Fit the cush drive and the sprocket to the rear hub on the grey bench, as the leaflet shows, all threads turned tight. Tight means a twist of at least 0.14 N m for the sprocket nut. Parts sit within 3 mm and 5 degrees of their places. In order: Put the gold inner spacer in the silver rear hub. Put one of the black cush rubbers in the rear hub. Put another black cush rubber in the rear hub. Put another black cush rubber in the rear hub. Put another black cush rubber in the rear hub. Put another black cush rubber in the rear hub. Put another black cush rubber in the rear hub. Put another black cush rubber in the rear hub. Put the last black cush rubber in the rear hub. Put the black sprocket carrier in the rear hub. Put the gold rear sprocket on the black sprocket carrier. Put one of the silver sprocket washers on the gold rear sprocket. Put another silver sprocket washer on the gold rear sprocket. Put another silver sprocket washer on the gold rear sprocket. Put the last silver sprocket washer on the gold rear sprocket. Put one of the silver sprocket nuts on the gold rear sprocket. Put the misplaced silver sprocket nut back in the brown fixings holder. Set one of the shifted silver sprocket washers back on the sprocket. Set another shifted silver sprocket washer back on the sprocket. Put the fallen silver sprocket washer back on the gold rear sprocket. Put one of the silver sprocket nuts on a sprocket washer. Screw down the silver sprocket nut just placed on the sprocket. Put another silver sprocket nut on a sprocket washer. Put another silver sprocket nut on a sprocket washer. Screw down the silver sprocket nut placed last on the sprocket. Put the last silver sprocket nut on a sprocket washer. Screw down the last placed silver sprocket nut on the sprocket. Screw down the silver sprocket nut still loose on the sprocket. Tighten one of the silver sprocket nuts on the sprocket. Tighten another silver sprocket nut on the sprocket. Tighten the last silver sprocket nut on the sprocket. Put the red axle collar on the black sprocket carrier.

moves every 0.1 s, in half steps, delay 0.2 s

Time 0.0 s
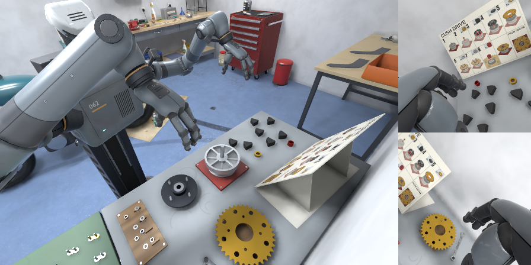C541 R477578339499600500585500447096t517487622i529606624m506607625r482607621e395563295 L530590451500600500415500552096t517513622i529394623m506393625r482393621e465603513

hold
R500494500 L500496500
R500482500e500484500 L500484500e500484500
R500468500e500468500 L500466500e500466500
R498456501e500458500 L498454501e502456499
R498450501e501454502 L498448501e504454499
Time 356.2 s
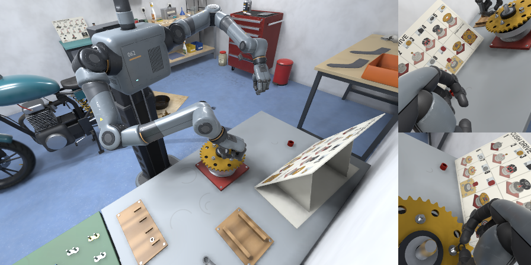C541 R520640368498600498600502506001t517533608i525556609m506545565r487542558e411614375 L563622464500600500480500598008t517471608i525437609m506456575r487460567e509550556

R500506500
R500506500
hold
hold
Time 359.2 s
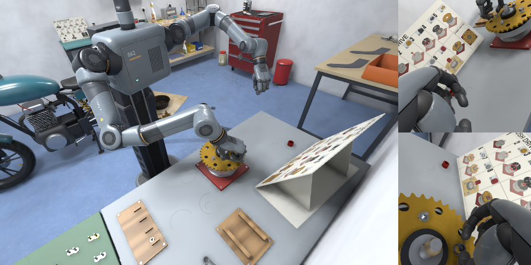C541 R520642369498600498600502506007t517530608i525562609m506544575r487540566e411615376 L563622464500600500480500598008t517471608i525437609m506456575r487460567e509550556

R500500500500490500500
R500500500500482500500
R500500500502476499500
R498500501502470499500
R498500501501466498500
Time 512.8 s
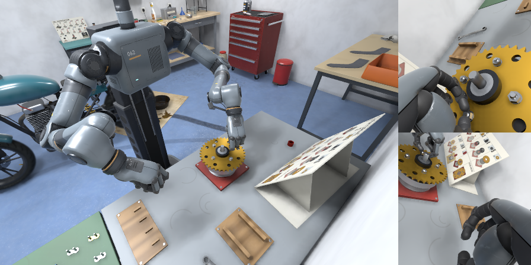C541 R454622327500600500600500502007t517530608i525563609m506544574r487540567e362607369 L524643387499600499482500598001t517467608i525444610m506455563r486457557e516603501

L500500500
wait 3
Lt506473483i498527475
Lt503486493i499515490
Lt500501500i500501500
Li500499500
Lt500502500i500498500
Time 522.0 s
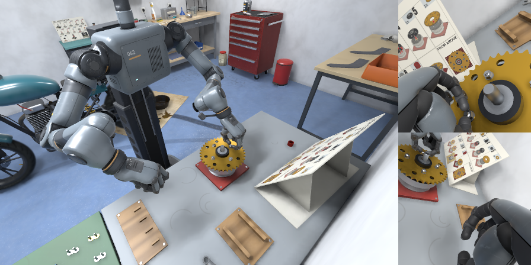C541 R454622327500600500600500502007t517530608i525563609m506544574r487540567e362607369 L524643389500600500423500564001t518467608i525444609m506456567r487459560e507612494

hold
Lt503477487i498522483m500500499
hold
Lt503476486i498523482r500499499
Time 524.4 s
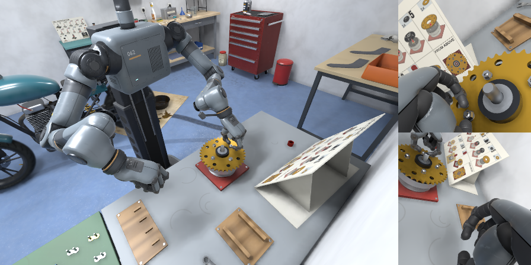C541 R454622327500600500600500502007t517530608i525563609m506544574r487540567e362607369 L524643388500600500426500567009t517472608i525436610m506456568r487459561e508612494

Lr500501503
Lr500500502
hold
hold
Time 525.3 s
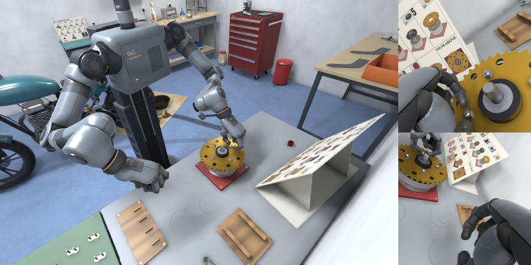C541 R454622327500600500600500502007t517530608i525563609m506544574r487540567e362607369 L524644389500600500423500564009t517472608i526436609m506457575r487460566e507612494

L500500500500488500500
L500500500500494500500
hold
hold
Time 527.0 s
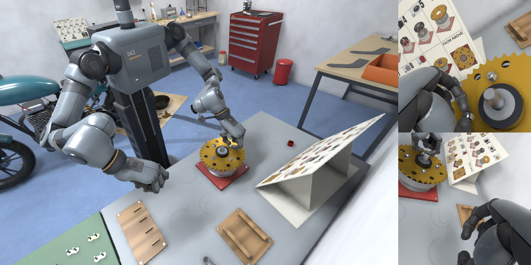C541 R454622327500600500600500502007t517530608i525563609m506544574r487540567e362607369 L524643388500600500416500555001t517468607i525445608m506456572r487459564e506613491

Lt505474484i498525479m500500497r500500497
Lt505473483m500500497r500500497
Lt505473482i498526477m500500497
hold
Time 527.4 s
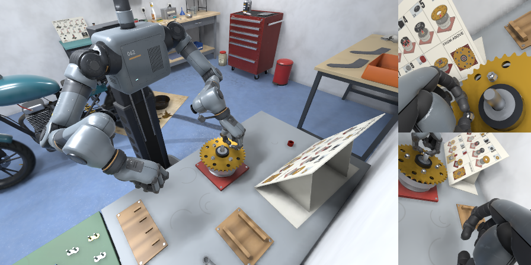C541 R454622327500600500600500502007t517530608i525563609m506544574r487540567e362607369 L524643388500600500416500555001t517468608i525445609m506456569r487459561e506613491

Lt506472481i498526476m500500497r500499498
hold
hold
L500502500500508500500i498527476m500499499r500499499
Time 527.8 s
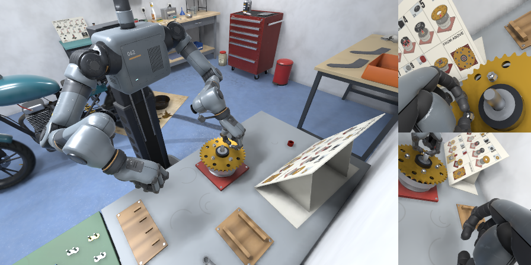C541 R454622327500600500600500502007t517530608i525563609m506544574r487540567e362607369 L524643388500600500416500555000t517467608i525445609m506456565r487459558e505613491

L500502500500514500500
L500502500500518500500
L500504500500518500500
L500504500500514500500
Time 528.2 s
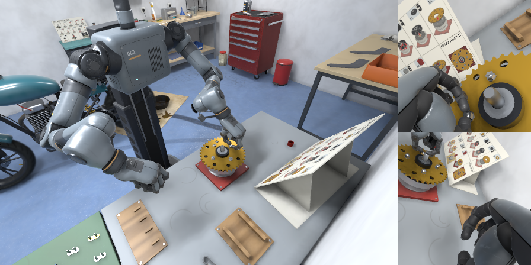C541 R454622327500600500600500502007t517530608i525563609m506544574r487540567e362607369 L524643388500600500420500559001t517467608i525444610m506455564r487458557e506613492

L500504500500510500500
L500504500501508502500
L500502500501508502500
L500502500500508500500
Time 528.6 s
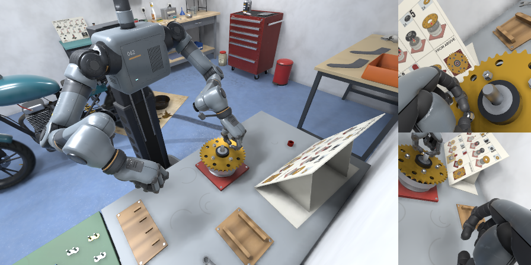C541 R454622327500600500600500502007t517530608i525563609m506544574r487540567e362607369 L524643388500600500425500566001t517467608i525444610m506455564r486458557e507612494

L500502500500508500500
hold
hold
Lt504478487i498522482
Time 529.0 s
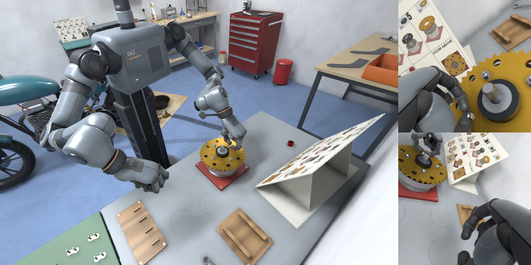C541 R454622327500600500600500502007t517530608i525563609m506544574r487540567e362607369 L524643388500600500428500569001t517467608i525444610m506455564r486458557e508612494

Lt501492496i499509495
Lt500501500i500499500
hold
Lt500502500i500497500
Lt500503500i500497500
Lt500506500i501492500m500500502r500501502
Lm500501506r500501505
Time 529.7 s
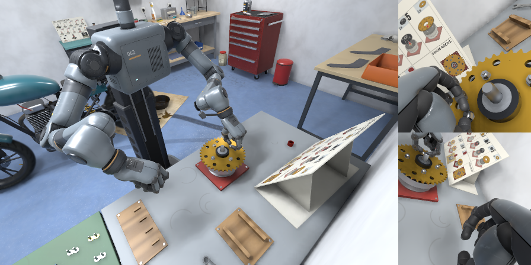C541 R454622327500600500600500502007t517530608i525563609m506544574r487540567e362607369 L524643388500600500428500570003t517468608i525443610m506455564r486458557e508612495

L500500500t500502500i500495500m500500506r500502506
Lt500499500i500499500m500500506r500501506
Lt500498500m500500506r500501505
Lr500500504
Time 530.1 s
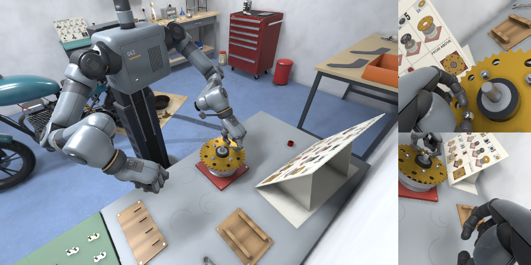C541 R454622327500600500600500502007t517530608i525563609m506544574r487540567e362607369 L524644388500600500428500570011t517473608i526436610m506456568r487459561e508612495

hold
hold
L501480502m500500501
L501458502
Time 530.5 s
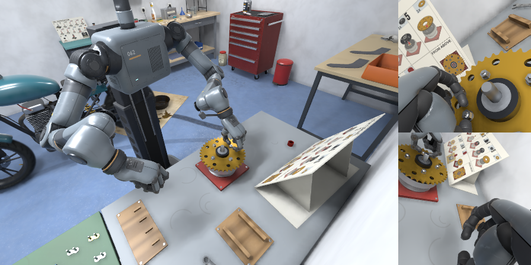C541 R454622327500600500600500502007t517530608i525563609m506544574r487540567e362607369 L524644388500600500428500570009t517472608i525436609m506456574r487460566e508612495

L500442500
L500436500e517478487
L500442500
L500456500
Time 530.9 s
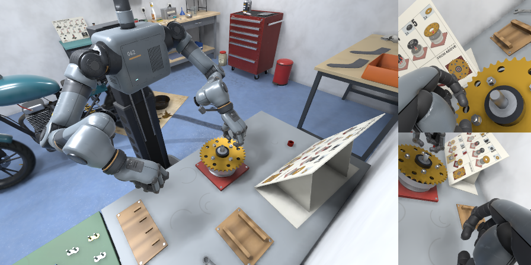C541 R454622327500600500600500502007t517530608i525563609m506544574r487540567e362607369 L524636388500600500428500570009t517471608i525436609m506456575r487460566e509610494

L500476500
hold
hold
hold
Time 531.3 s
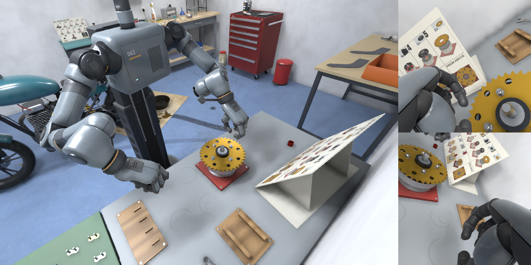C541 R454622327500600500600500502007t517530608i525563609m506544574r487540567e362607369 L524626388500600500428500570009t517471608i525436609m506456575r487460566e512607492

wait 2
Lt500503504i500496505m500500504
Lt499513512i501483514m500495522
Lt500527516i503467515m500472543
Lt500533511i503466509m500448544
Lt501530503i502475500m500443528
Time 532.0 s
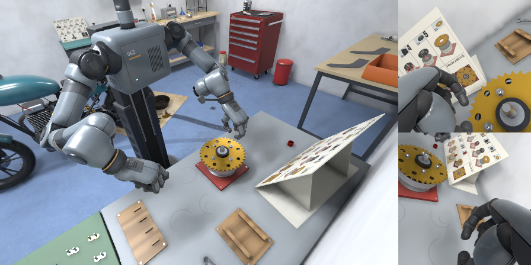C541 R454622327500600500600500502007t517530608i525563609m506544574r487540567e362607369 L524626388499600500428500570015t517475612i526431616m506457581r487460566e512607492

Lm500462508
Lm500481500
hold
Li500499500
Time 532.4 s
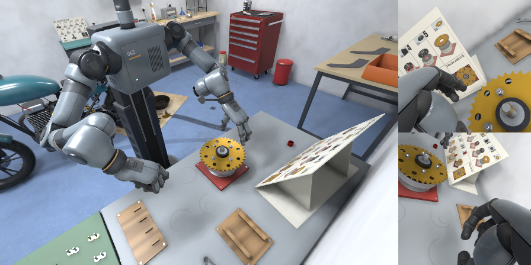C541 R454622327500600500600500502007t517530608i525563609m506544574r487540567e362607369 L524626388499600500428500570096t517510623i529396624m506400625r487460566e512607492

L500496500t500498501i499507502m500503500
L507480502t500492502i499513502m500509500
L516466506t500489502i499515501m500512500
L545482513499498498500t500489501i499511500m500511500
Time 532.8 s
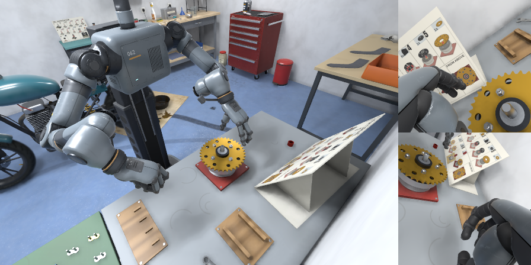C541 R454622327500600500600500502007t517530608i525563609m506544574r487540567e362607369 L524626388499600500428500570096t517513622i529395624m506394625r487460566e512607492

L572506520499494498500t500488500i499509499m500512500
L586526527500494500500t499490500i499511500m500512500
L588536528500494500500t499489500i499510500m500512500
L588540526499494498500t500490500i500505500m500505500
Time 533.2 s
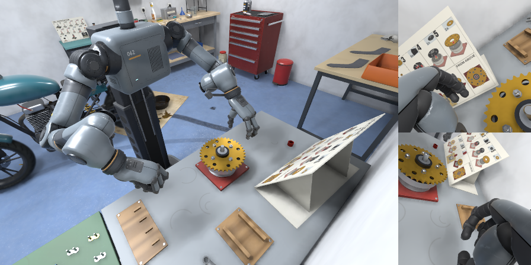C541 R454622327500600500600500502007t517530608i525563609m506544574r487540567e362607369 L533623391500600500427500568073t517499624i527411625m506408625r487460566e514605494

L588538526499494498500t500497500i500502500m500505500
L588538526499494498500t500498500i500501500
L588540528499494498500t500502500m500501500e508490516
L588540526498494499500t500492499i500505499m500503499r500500499
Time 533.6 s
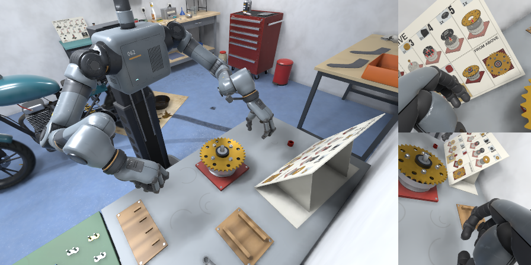C541 R454622327500600500600500502007t517530608i525563609m506544574r487540567e362607369 L552631397500600500424500565053t517488624i527420625m506418625r487460566e515604499

L588538526498494499500t500499500i500500499m500501500r500500501
L588538526499494498500t500496500i500502500m500503500r500501500
L588538526499494498500t500501500i500497500m500499500r500500501
L587538525499494498500
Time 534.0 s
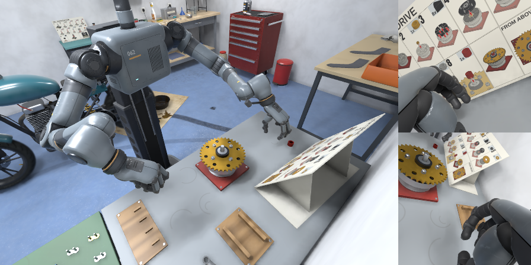C541 R454622327500600500600500502007t517530608i525563609m506544574r487540567e362607369 L572639403501600499421501562046t517485624i526424624m506421624r487460566e517602501

L585540525499494498500m500499500
L576544521499494498500
L561552519
L534548510499498498500
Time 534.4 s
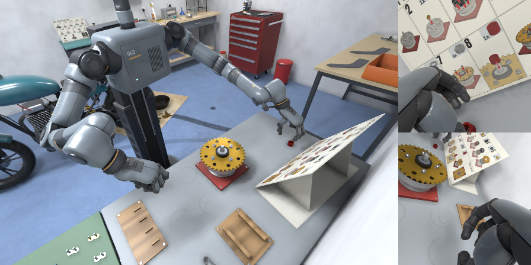C541 R454622327500600500600500502007t517530608i525563609m506544574r487540567e362607369 L591648409501600499419502558049t517486624i526421624m506421624r487460567e518600497

L513538503
L502522499
hold
L498500501
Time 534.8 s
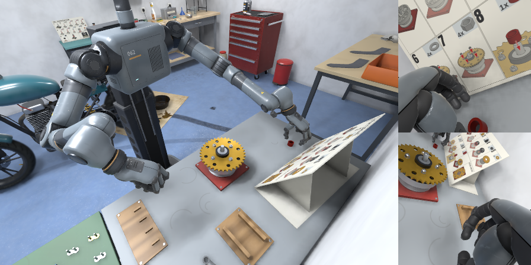C541 R454622327500600500600500502007t517530608i525563609m506544574r487540567e362607369 L600658412502600499417502556049t517486624i527421624m506421625r487460567e517599490

hold
L499502502t500498500i500502501m500502500
L495510505t500494499i500502500m500503499r500500499
L490518511t500498500i500502500m500502500
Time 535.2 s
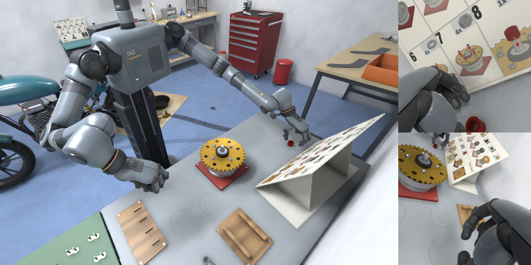C541 R454622327500600500600500502007t517530608i525563609m506544574r487540567e362607369 L600659412502600499417502556049t517486624i527421624m506421625r487460567e517599490

L492522508t500493500i500503500m500503500
L495520503t500501500i500501500m500500501
L499514502
L500504500t500503500i500499500r500500501
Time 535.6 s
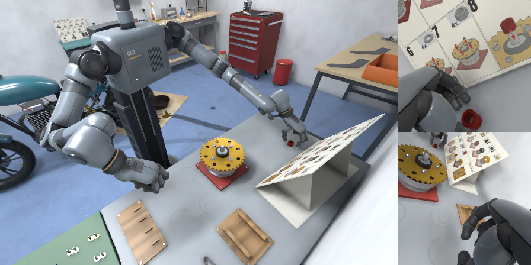C541 R454622327500600500600500502007t517530608i525563609m506544574r487540567e362607369 L598662413502600499417502556043t517482623i526423624m506423624r487460566e516601492

hold
hold
Lt500498500i500502500m500504499
Lt500495500i500505500m500506499
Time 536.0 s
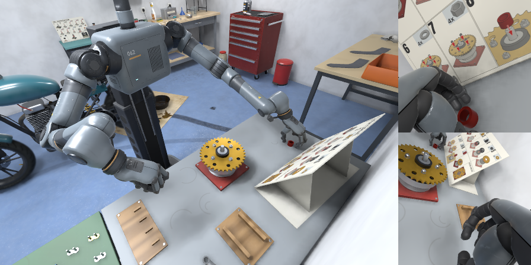C541 R454622327500600500600500502007t517530608i525563609m506544574r487540567e362607369 L598664413502600499417502556043t517483623i526423625m506423625r487460567e516601491

hold
Lt500496500i500505500m500505500
Lt500496500i500505500m500504500
Lm500504500
Lt500496500i500505500m500504500
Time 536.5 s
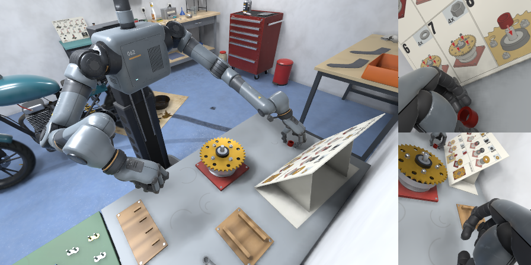C541 R454622327500600500600500502007t517530608i525563609m506544574r487540567e362607369 L598664413502600499417502556034t517479623i526428625m506429624r487460567e516601491

Lt500496500i500505500m500504500
Lt500496500m500504500
Lt500496500i500505500m500504500
Lt500501500i500501500m500504500
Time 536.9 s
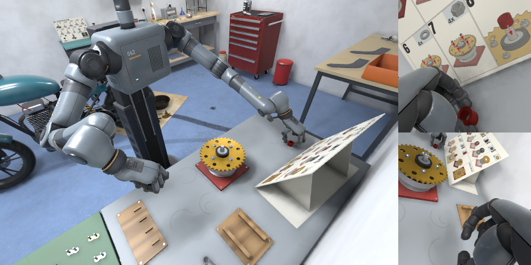C541 R454622327500600500600500502007t517530608i525563609m506544574r487540567e362607369 L598664413502600499417502556023t517474623i525434625m506435624r487460567e516601491

Lt500497500i500501500m500501500r500500499
Lt501491498i500503499m500502499r500500498
Lt502484496i499507498m500504498r500500497
Lt501484495m500506497r500500497
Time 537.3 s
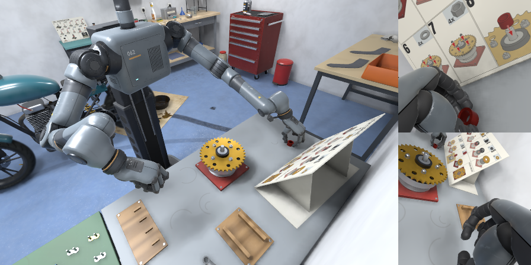C541 R454622327500600500600500502007t517530608i525563609m506544574r487540567e362607369 L598664413502600499417502556022t517475624i525436625m506437625r487460567e516601491

Lt501484496i499509498m500508497r500500497
Li499509497r500500497
Lr500500497
Lr500500497
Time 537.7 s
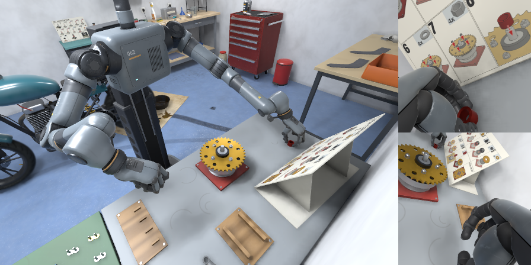C541 R454622327500600500600500502007t517530608i525563609m506544574r487540567e362607369 L598664413502600499417502556019t517471623i525436625m506437624r487460564e516601491

L498496501
L494478500498502501500r500499497
L486458495498504501500
L459448484500512500500e510496537
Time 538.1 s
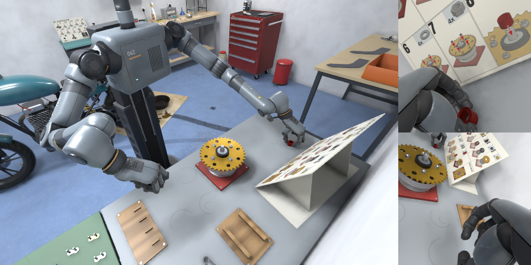C541 R454622327500600500600500502007t517530608i525563609m506544574r487540567e362607369 L598663413502600499418502556019t516472624i525437624m506437624r487460560e516602493

L429450475500520500500r500499498
L413456469501526502500
L408460466501528502500
L406462465501528502500
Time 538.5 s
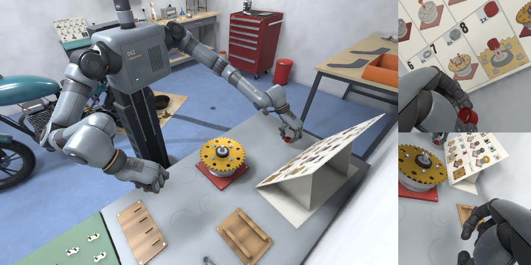C541 R454622327500600500600500502007t517530608i525563609m506544574r487540567e362607369 L587653409502600498424503565019t516472624i525437624m506437624r487458557e517602501

L404462465501528502500
L406462467501528502500
L406462465501528502500
L408462466500526500500
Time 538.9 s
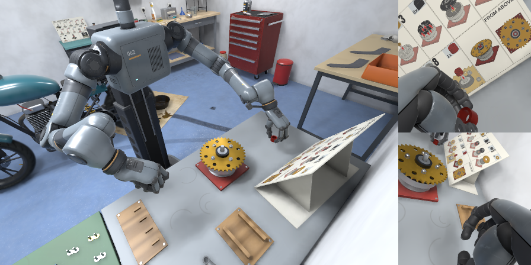C541 R454622327500600500600500502007t517530608i525563609m506544574r487540567e362607369 L570645403502600498437503578018t516472624i525437624m506437624r487458556e516603505

L406462465500528500500e505494495
L406464465501528502500
L406464465501528502500
L406466467501528502500
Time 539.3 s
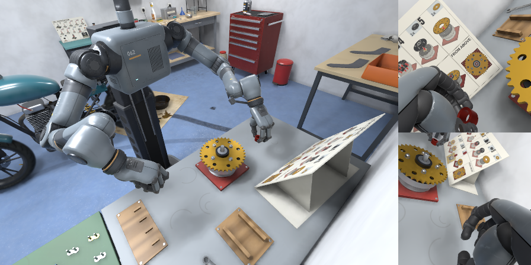C541 R454622327500600500600500502007t517530608i525563609m506544574r487540567e362607369 L549637395502600498455503589018t516472624i525437624m506437624r487458556e517603504

L406466467501528502500
L410472466498526501500t503484495i499507498r500499500
L415478469498524501500
L434486476501518502500
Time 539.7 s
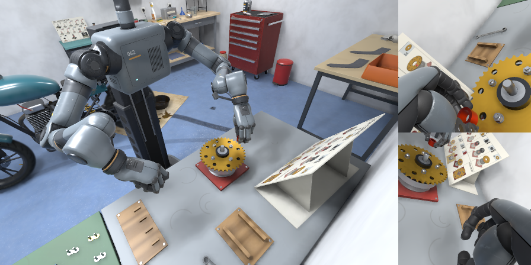C541 R454622327500600500600500502007t517530608i525563609m506544574r487540567e362607369 L529630387501600498475502597018t516472624i525437624m506437624r487458556e517602499

L454490483501514502500
L477496492
hold
hold
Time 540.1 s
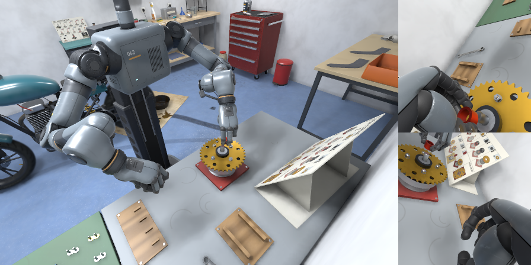C541 R454622327500600500600500502007t517530608i525563609m506544574r487540567e362607369 L514626381500600498489502599018t517472623i525437625m506437624r486457556e516602493

hold
hold
L499510496499502498500
L500518494499502496500
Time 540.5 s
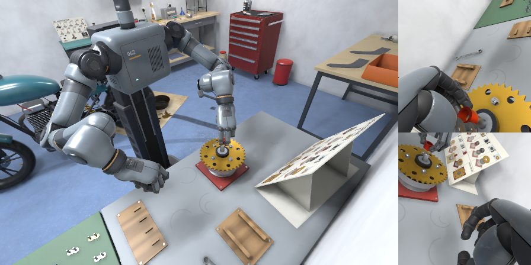C541 R454622327500600500600500502007t517530608i525563609m506544574r487540567e362607369 L513626381500600498490502599018t517472623i525437625m506437624r486457556e516602493

L500520494
L499516498
L498518501
L498522501
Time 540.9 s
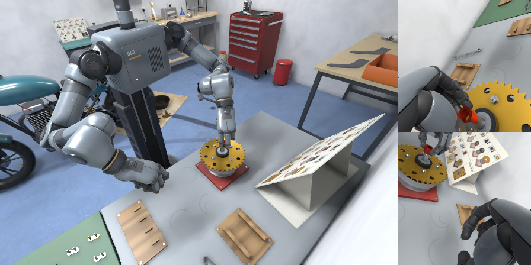C541 R454622327500600500600500502007t517530608i525563609m506544574r487540567e362607369 L513629380502600497491503600018t517472623i525437625m506437624r486457556e515602493

L500526500
L500526500
L500518500
hold
